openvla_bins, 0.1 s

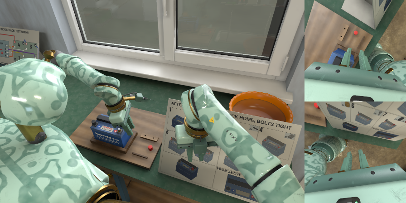R 127 162 629, 8 75 65, 100 -9 -2, 21. L -85 108 837, 31 74 60, -13 66 -74, 24. Base. Camera 772, -8 -75 -66

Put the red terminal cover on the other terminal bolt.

128 128 128 128 128 128 49 140 141 137 127 105 108 57 128 128 128
